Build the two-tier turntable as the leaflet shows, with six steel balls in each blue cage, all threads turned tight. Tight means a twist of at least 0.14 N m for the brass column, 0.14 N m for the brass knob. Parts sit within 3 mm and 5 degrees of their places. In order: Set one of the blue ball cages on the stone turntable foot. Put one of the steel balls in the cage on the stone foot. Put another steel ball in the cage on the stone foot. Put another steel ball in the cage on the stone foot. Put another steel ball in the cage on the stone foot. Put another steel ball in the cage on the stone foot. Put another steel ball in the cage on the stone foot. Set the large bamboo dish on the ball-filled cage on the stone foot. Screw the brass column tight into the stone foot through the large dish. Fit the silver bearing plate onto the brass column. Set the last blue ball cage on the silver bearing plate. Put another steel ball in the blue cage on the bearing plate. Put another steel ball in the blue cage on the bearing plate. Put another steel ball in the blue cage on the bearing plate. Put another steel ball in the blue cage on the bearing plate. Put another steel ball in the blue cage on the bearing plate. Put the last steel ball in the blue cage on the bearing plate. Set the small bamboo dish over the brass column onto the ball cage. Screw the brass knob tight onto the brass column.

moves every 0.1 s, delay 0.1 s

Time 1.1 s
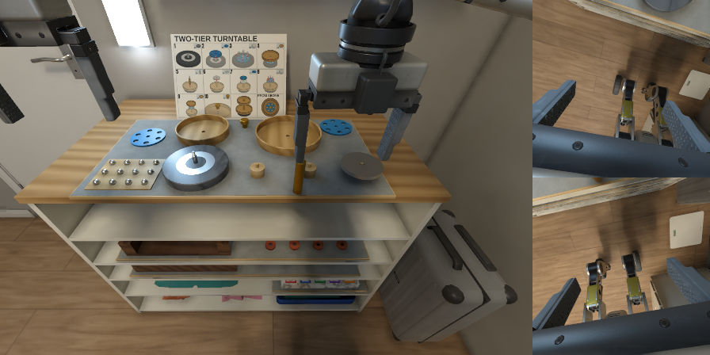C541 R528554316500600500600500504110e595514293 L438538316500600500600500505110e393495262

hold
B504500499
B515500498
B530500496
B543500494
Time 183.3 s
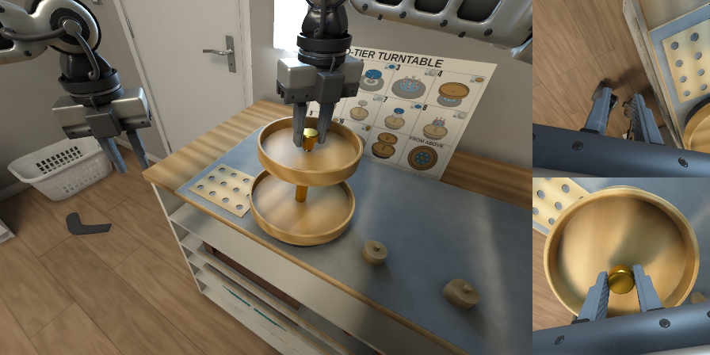C541 R520559335500600500600500505031e582514300 L442570331500600500594500534027e393517278

R501500501500557499500
R501500501500557499500
R501500501500557499500
R502500501500557499500e499490497
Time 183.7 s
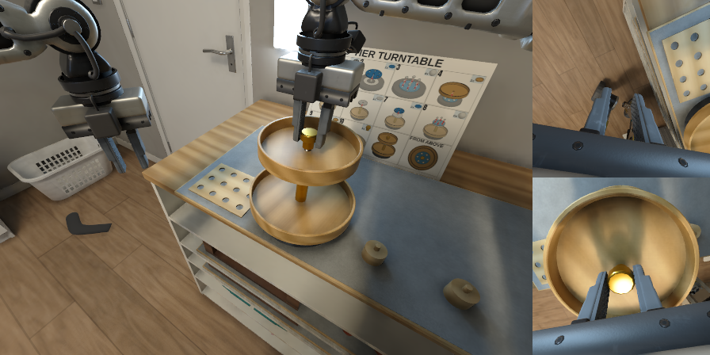C541 R520559335499600500571500430031e582511299 L442570331500600500594500534027e393517278

R502500501500557499500
R502500501500557499500
R502500500500557499500
R502500500500557499500e497489496
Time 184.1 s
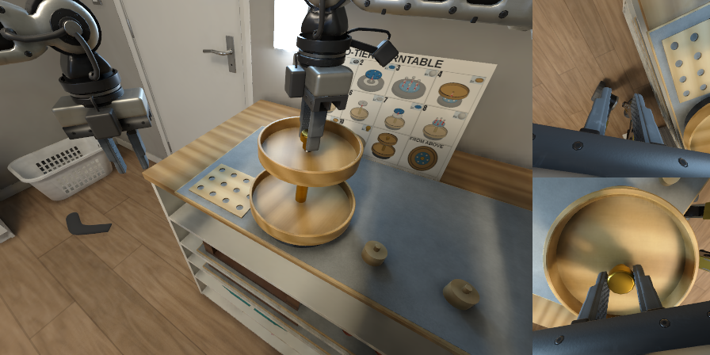C541 R520559335500600500497500400031e582508298 L442570331500600500594500534027e393517278

R502500500499557499500
R502500500499557500500
R502500500500557500500
R501500500500557500500e496488495
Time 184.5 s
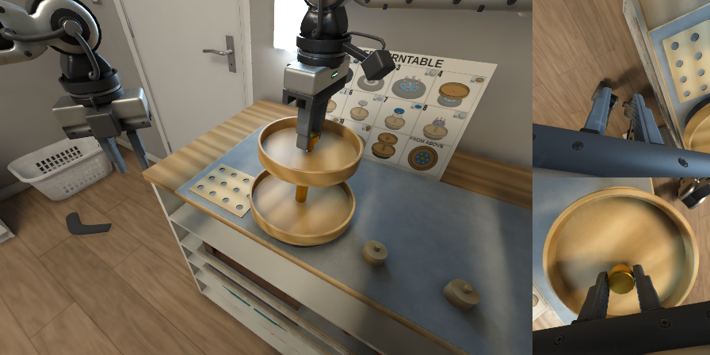C541 R520559335500600500418500443031e581504296 L442570331500600500594500534027e393517278

R501499500499557500500
R501499499499557500500
R501499499500556500500
R501499499500556499500
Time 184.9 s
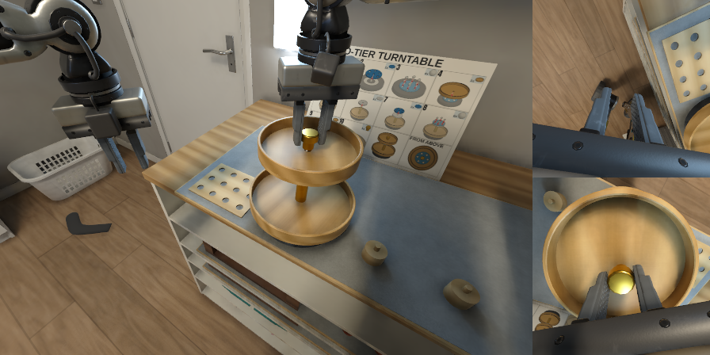C541 R520559335500600500401500512031e579499294 L442570331500600500594500534027e393517278

R501499500500556499500e493486494
R501499500500556500500
R500499500500556500500
R500499500500557500500
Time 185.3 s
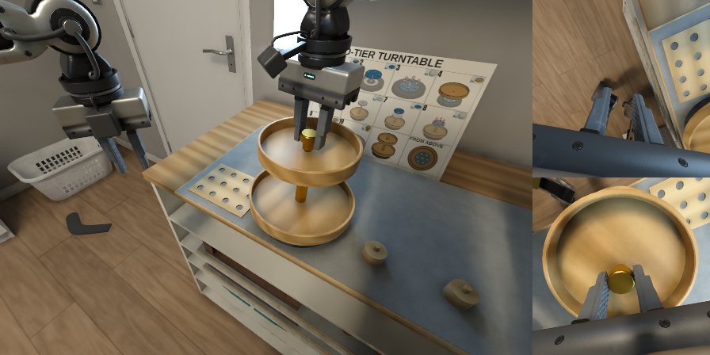C541 R520560335500600500442500581031e577494292 L442570331500600500594500534027e393517278

R500499500500557500500e490486492
R500499500500552500510
R500499500500533499509
hold
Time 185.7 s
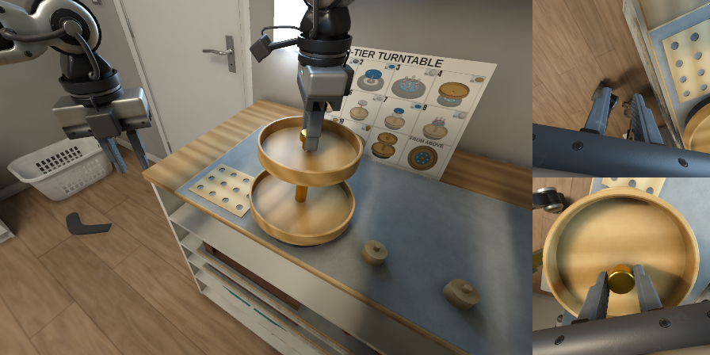C541 R520559335500600500515500599041e573489289 L442570331500600500594500534027e393517278

R500501500499502500500
R500500500500496500500
R500500500500477500500
R500500499500456500500
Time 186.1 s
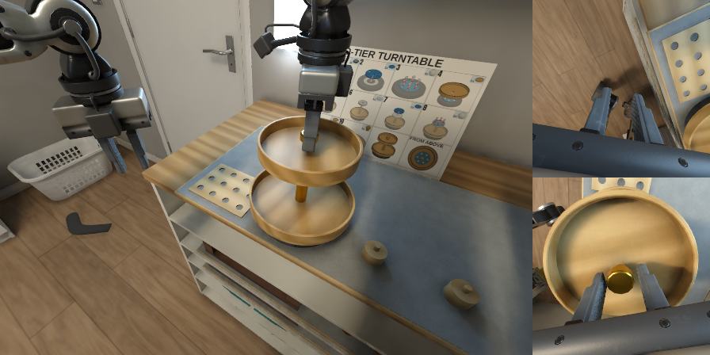C541 R520559335500600500514500599040e574490289 L442570331500600500594500534027e393517278

R501501500500446500500
R501500500500444500500
R500500500500444500500
R500500500500444500500e505510505
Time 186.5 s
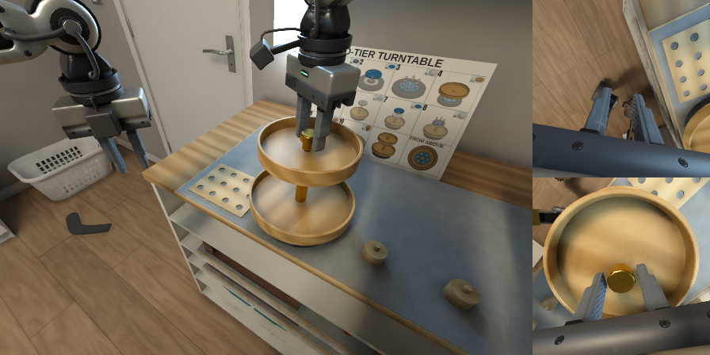C541 R520559335500600500432500573040e578495292 L442570331500600500594500534027e393517278

R500500500500443500500
R500500500500443500500
R500500500500444500500
R500501500500444500500
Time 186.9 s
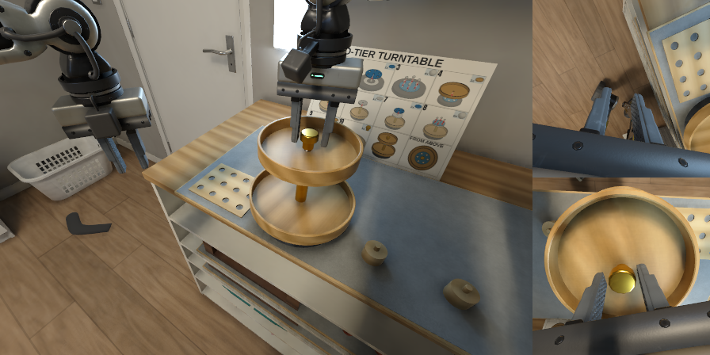C541 R520559335500600500400500509040e580500295 L442570331500600500594500534027e393517278

R500500500500444500500e503509504
R500500500499444500500
R499500500500444500500
R500500500500444501500
